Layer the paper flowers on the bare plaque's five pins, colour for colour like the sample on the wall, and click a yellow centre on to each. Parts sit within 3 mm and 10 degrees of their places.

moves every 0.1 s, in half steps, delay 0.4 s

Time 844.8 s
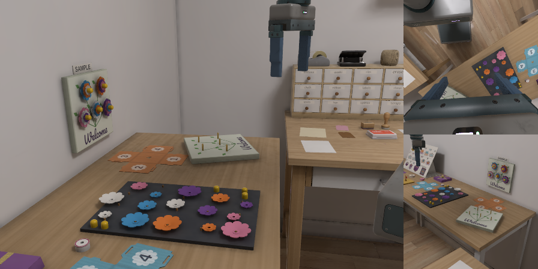C516 R547525431501600500435500424110e630439419

hold
B503500505
B511500519
B522501538
R497502500 B533502555
B539502565
R498500499 B541502567
B539502565
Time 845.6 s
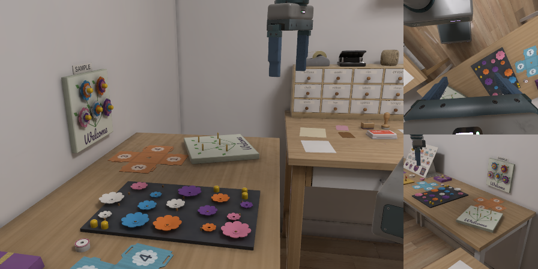C516 R543524429501600500439500421110e626439421

B534502558
B526501543
B515501523
hold
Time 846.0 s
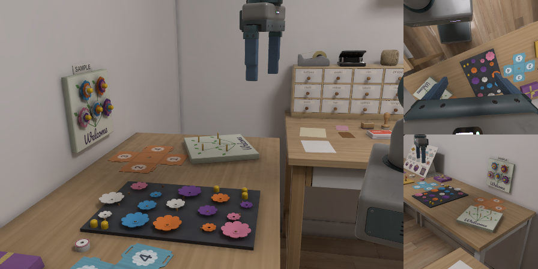C516 R528525418501600500454500411110e611439426

R503498503
hold
hold
hold
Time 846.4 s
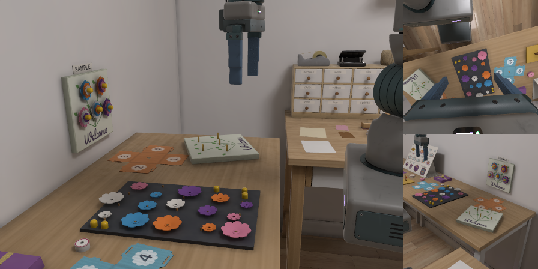C516 R521525413501600500462501407110e604439428

hold
R495504509500498500500
R487512521500494500500
R475522539500486500500
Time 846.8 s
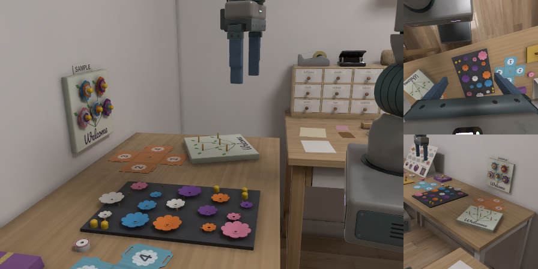C516 R522524413501600500462500408110e604439428

R466530552500476500500
R461534561500470500500
R460536563502466501500
R460536563500464503500
R460536563500466503500
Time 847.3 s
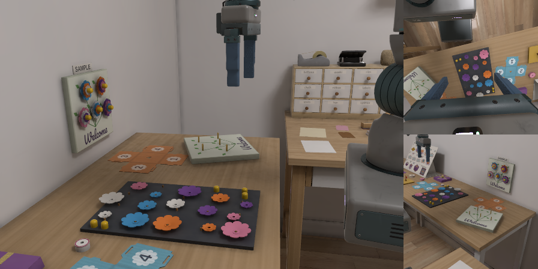C516 R518527419501600500468500405110e599439428

R466530555500474500500
R474524543500482500500
R484514528502490501500
R491508516
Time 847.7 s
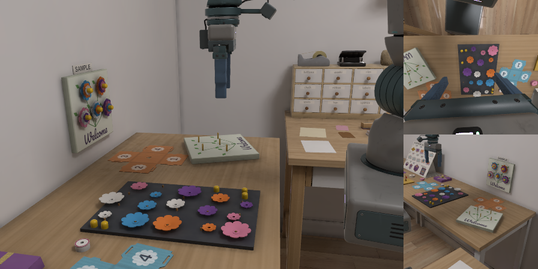C516 R511534430500600500489500401110e592440428

hold
R499502502500500500500
hold
hold
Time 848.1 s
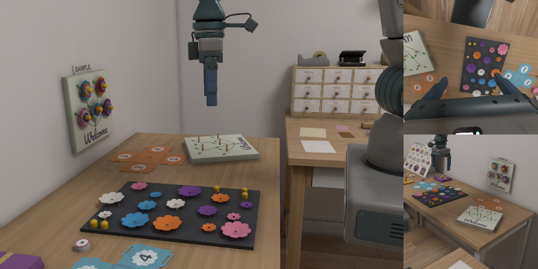C516 R505539439500600500504500400110e584442430

hold
R491506498500502500460
R477514496500506500460
R453528494500508500466
R433540490500510500500
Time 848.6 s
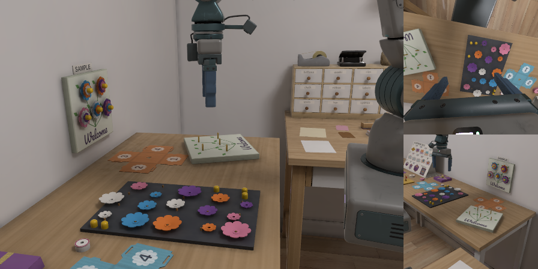C516 R505540440500600500504500400110e584442430

R418552488500512500500
R410560486500512500500
R408562487500512500500
R408564487499512502500
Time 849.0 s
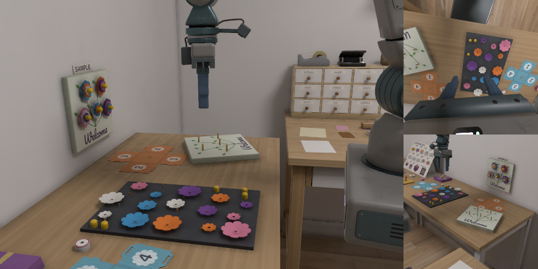C516 R499543439500600500500500400059e574445430

R410566489500512503500
R411568487500510503500
R414570487500510500500
R415572488500510500500
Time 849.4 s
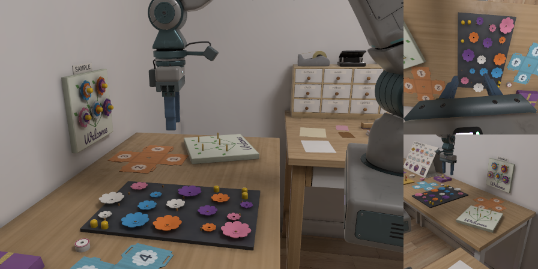C516 R480556436501600500491500400059e555456429

R421578491502510501500
R430580490500508503500
R448572493
R467558496499502502500
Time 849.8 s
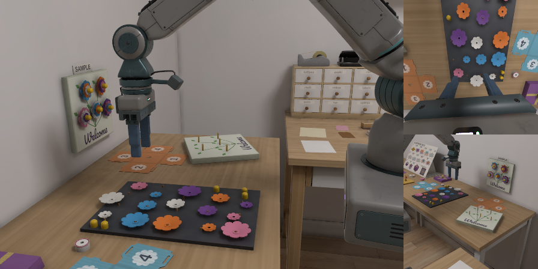C516 R463570433501600500483500401059e538472427

R484538500
R493520499
hold
R500500500
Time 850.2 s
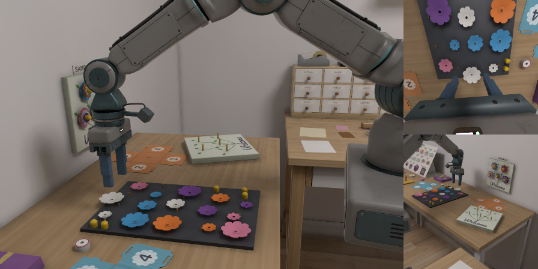C516 R450585431501600500479500402059e527487427

hold
hold
hold
hold
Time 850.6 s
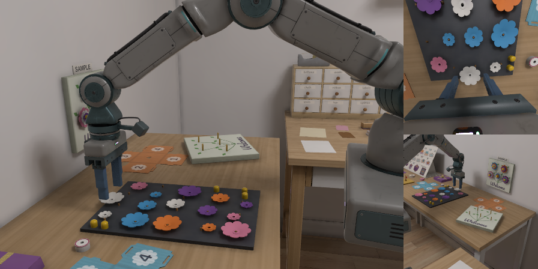C516 R448589431500600500479500402059e526489427

hold
R499508502500502500500
R497516503
R499522504
R500522503
R500518500
R500512500
R500506500
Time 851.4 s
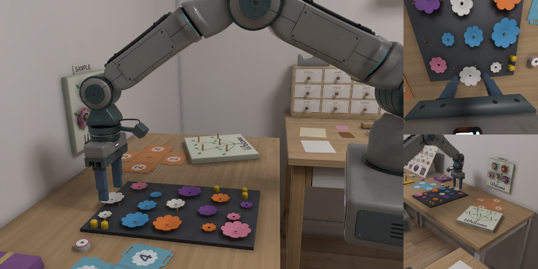C516 R448591432500600500478500403059e525490427

hold
hold
R500500500500500500497
R500500500500500500496
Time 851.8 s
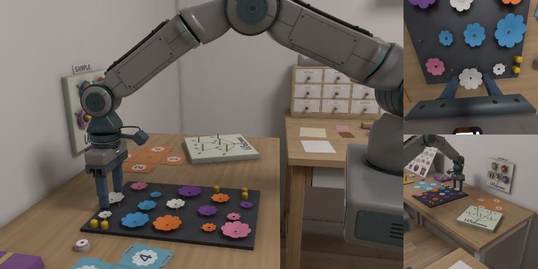C516 R448595432500600500478500403059e524492427

hold
R500500500500500500497
hold
hold
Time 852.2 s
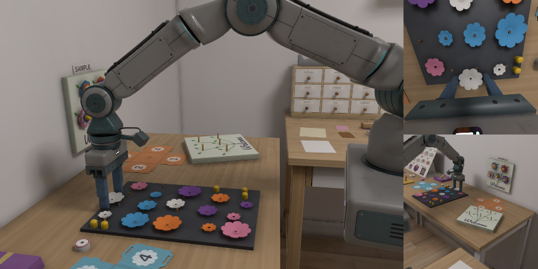C516 R448595432500600500478500403055e524492427

hold
hold
hold
hold
hold
